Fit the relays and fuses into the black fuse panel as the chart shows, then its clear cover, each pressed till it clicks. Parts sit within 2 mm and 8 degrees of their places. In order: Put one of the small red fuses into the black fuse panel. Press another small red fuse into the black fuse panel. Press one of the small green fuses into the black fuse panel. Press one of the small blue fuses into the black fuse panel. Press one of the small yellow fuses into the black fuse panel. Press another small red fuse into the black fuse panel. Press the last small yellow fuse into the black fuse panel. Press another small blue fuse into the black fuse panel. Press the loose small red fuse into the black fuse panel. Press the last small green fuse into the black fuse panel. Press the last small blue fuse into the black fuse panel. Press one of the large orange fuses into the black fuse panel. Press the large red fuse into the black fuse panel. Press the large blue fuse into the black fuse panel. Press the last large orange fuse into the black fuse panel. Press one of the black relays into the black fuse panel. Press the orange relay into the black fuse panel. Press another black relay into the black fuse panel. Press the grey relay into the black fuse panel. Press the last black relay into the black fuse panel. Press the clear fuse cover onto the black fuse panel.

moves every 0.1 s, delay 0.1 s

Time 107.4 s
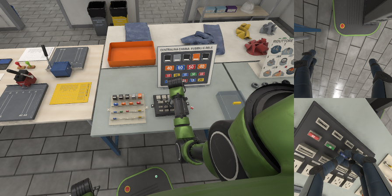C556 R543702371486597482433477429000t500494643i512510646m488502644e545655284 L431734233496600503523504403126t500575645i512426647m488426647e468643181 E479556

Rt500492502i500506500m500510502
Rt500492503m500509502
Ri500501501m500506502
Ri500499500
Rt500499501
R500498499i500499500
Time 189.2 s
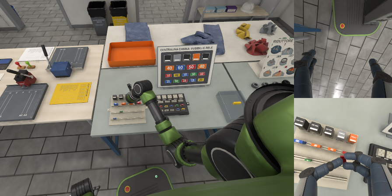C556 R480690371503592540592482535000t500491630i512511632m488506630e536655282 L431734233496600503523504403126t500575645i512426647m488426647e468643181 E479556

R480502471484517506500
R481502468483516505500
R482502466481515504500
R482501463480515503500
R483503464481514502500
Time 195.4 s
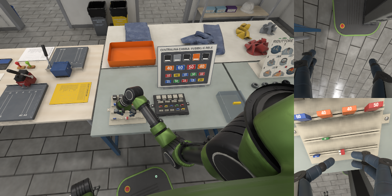C556 R467699350502600498600498502044t500469637i512530638m488530638e533654282 L431734233496600503523504403126t500575645i512426647m488426647e469643181 E479556

Rt500464505i500534505m500534506
Ri500519500
Rt500491498i500512498m500512498
hold
Rm500504499
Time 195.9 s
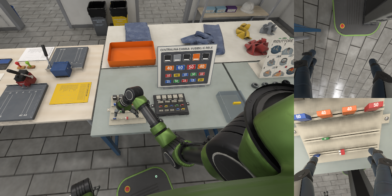C556 R467699350502600498600498502126t500426646i512572647m488571647e533654282 L431734233496600503523504403126t500575645i512426647m488426647e469643181 E479556

Rt500498499i500500499m500499500
Rt500507503i500495502m500495502
Rt500507503
Ri500495502m500495502
Rt500507502i500495501m500495501
Rt500507502i500495501m500495501
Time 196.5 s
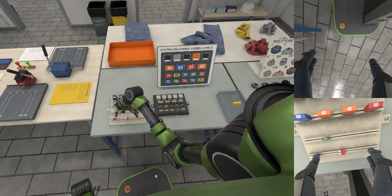C556 R467699350502600498600498502120t500432648i512568648m488568649e533654282 L431734233496600503523504403126t500575645i512426647m488426647e469643181 E479556

Rt500507502i500495501m500495501
Rt500507501i500495501m500495501
Rt500507501i500495501m500495501
Rt500507501i500495501m500495501
Rt500507501i500495501m500495501
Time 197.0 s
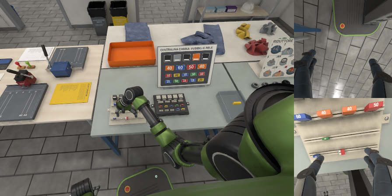C556 R467699350502600498600498502101t500443650i512561650m488561650e533654282 L431734233496600503523504403126t500575645i512426647m488426647e469643181 E479556

Rt500507501i500495501m500495501
Rt500507501i500495501m500495501
Rt500507501i500495501m500495501
R501498499t500510500i500488501m500488501
R501490499i500488501m500488501
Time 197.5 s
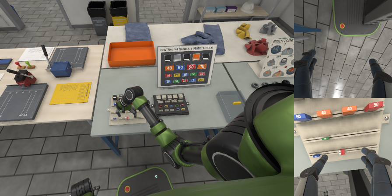C556 R467699350502600498600498502084t500453652i512554651m488554651e533654282 L431734233496600503523504403126t500575645i512426647m488426647e469643181 E479556

R501482500501500500500t500507499i500488501m500488501
R501478504504497500500t500506499i500488500m500488500
R502481508507493499500t500506499i500490500m500488500
R503488513512489499500t500506498i500492499m500488499
R503494517515486499500t500505498i500494499m500488499
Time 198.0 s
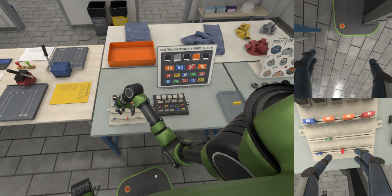C556 R467692352502600503600498507054t500464651i512536652m488535652e533654282 L431734233496600503523504403126t500575645i512426647m488426647e468643181 E479556

R503497519517484499500t500505498m500488498
R503499519517483498500t500506498i500496499m500489498
R503499518517482497500t500506498i500497499m500489498
R504499516516482496500t500506497i500497498m500489497
R505499512515481495500i500497499m500489497
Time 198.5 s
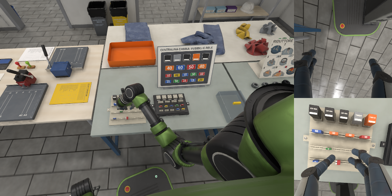C556 R468691360501596526595491528034t500473647i512530650m488518650e533654282 L431734233496600503523504403126t500575645i512426647m488426647e468643181 E479556

R506499509513480494500i500497498m500489496
R506500505511479493500i500497499m500489496
R506500503510478493500i500497498m500490495
R506500501508478493500i500497498m500490495
R507500499507478492500m500490495
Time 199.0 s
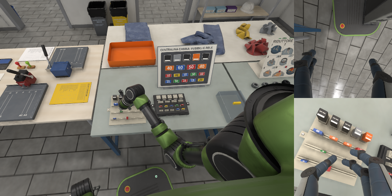C556 R470691363500591542584478550022t500476645i512526648m488503644e534655280 L431734233496600503523504403126t500575645i512426647m488426647e468643181 E479556

R507500496506477492500m500490494
R507500494505477492500m500491494
R506500494504477492500m500491494
R505500495504477493500m500491493
R502500496505477494500m500493494
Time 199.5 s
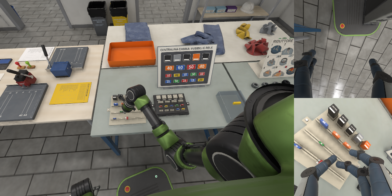C556 R473691362494587549558463573013t500476645i512523647m488488635e535655279 L431734233496600503523504403126t500575645i512426647m488426647e468643181 E479556

R500500496506477495500
R498500496506477496500m500497496
R498500496506476497500m500498496
R497499496506476498500
R497499495506476498500m500498496
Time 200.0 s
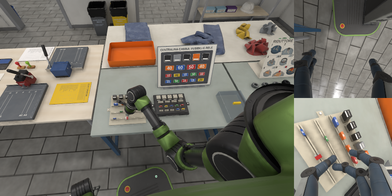C556 R472691361482584552529454584010t500476645i512523647m488482628e536655278 L431734233496600503523504403126t500575645i512426647m488426647e468643181 E479556

R496500495506476498500m500498496
R495500494506476498500m500498496
R494500493506476499500m500498496
R494500492506476499500m500498496
R494500491506476500500m500499496
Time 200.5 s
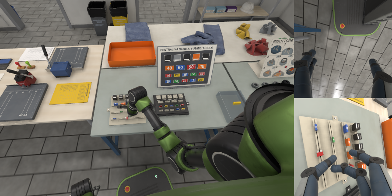C556 R470691359468580550501447585009t500476645i512523647m488480624e536656277 L431734233496600503523504403126t500575645i512426647m488426647e468643181 E479556

R494500491506476500500m500499496
R494500491506476500500m500499496
R494500491506476500500m500499496
R494500490506476501500m500499496
R495499489507477501500m500499496
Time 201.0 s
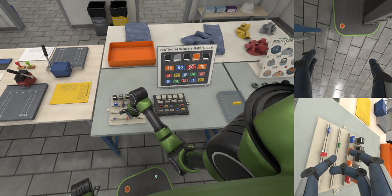C556 R467691355450576542470440574008t500476645i512523647m488479618e537656276 L431734233496600503523504403126t500575645i512426647m488426647e468643181 E479556

R495499489507477501500m500499496
R495499488507476501500m500499496
R495499489507476501500m500499496
R496498488507476501500m500499496
R497498489507477501500m500500496
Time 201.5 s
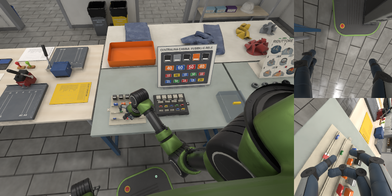C556 R464691351437571530449433554008t500476645i512523647m488478612e538656274 L431734233496600503523504403126t500575645i512426647m488426647e468643181 E479556

R497498488508477501500m500500496
R498499488508477501500m500500496
R498499488508476501500m500500496
R499499489508476501500m500500496
R500500489508477501500m500500496
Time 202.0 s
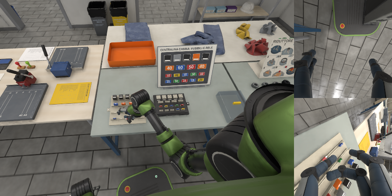C556 R463691346429568516438428530008t500476645i512523647m488477606e539656273 L431734233496600503523504403126t500575645i512426647m488426647e468643181 E479556

R500500490509477500500m500500496
R501500490509479500500m500500497
R501499493507485500500m500501497
Rm500501497
Rm500501497
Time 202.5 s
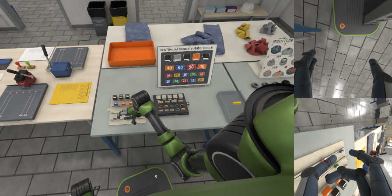C556 R463691342426567501433426501008t500476645i512523647m488478601e540657272 L431734233496600503523504403126t500575645i512426647m488426647e468643181 E479556

R500500499500499500500
hold
hold
hold
R499498500505494501500
R498498501509487502500
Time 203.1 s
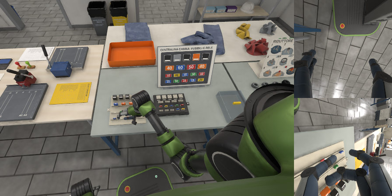C556 R462691342426567500433426498008t500476645i512523647m488478598e540657272 L431734233496600503523504403126t500575645i512426647m488426647e468643181 E479556

R497497502513483503500
R496496504515482504500
R496496505517482503500
R497496506517482503500
R498497506518482502500
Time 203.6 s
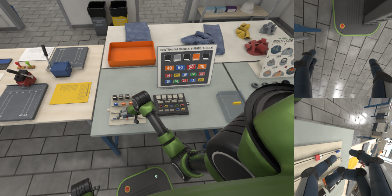C556 R461690343424564495439426472008t500476645i512523647m488479598e541657271 L431734233496600503523504403126t500575645i512426647m488426647e468643181 E479556

R499497506518482501500
R500498506518483500500
R501498505517483499500
R502499505517483498500
R503500505517483497500
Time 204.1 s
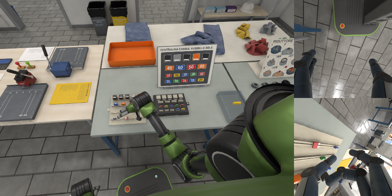C556 R460689346425565492451436440008t500476645i512523647m488478598e542657270 L431734233496600503523504403126t500575645i512426647m488426647e468643181 E479556

R504500505518483496500
R505501506517483495500
R507501505517483494500
R508502505516483493500
R510504505516483492500
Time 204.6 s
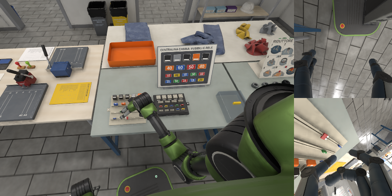C556 R462689348431572490466456417008t500476645i512523647m488478598e542657269 L431734233496600503523504403126t500575645i512426647m488426647e468643181 E479556

R511506505515484491500
R510515503512487492500
R508523502509490494500
R505529500
R503529500
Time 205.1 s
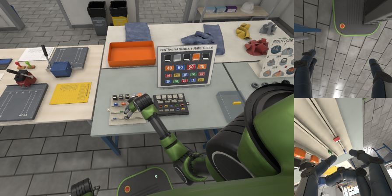C556 R466694350442581491481476405008t500476645i512523647m488479598e543657267 L431734233496600503523504403126t500575645i512426647m488426647e468643181 E479556

R501523499
R501517499
R500511499
R500507500
hold
